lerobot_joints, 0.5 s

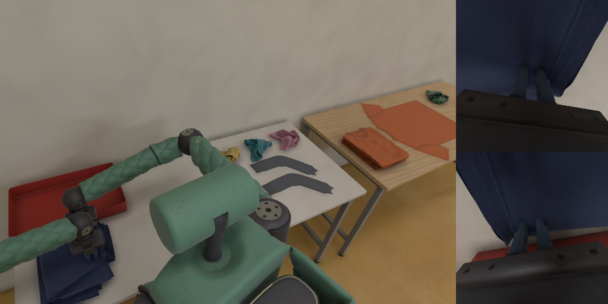R joints 84 17 -101 97 82 -77 -84, 713 113 857, 0 0 -100, 25 97 0, 16. L joints 90 46 -113 125 76 -71 67, 587 148 855, 0 0 -100, -25 -97 0, 16. Torso joints 701. Base. Camera -188 267 1990, 51 -57 -65, -69 -72 9
{"right_j1.pos": 83.6, "right_j2.pos": 16.9, "right_j3.pos": -101.4, "right_j4.pos": 97.0, "right_j5.pos": 81.5, "right_j6.pos": -77.5, "right_j7.pos": -83.8, "right_grip.pos": 15, "left_j1.pos": 90.2, "left_j2.pos": 45.6, "left_j3.pos": -113.0, "left_j4.pos": 125.1, "left_j5.pos": 76.0, "left_j6.pos": -71.5, "left_j7.pos": 67.2, "left_grip.pos": 15, "t1.pos": 701.4, "forward.pos": 0.0, "left.pos": 0.0, "turn_left.pos": 0.0}

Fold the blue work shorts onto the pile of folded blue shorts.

{"right_j1.pos": 83.7, "right_j2.pos": 20.3, "right_j3.pos": -102.5, "right_j4.pos": 100.1, "right_j5.pos": 80.9, "right_j6.pos": -76.5, "right_j7.pos": -83.8, "right_grip.pos": 15, "left_j1.pos": 88.8, "left_j2.pos": 42.1, "left_j3.pos": -112.2, "left_j4.pos": 125.0, "left_j5.pos": 74.9, "left_j6.pos": -71.8, "left_j7.pos": 70.9, "left_grip.pos": 15, "t1.pos": 699.6, "forward.pos": 0.0, "left.pos": 0.1, "turn_left.pos": 0.0}
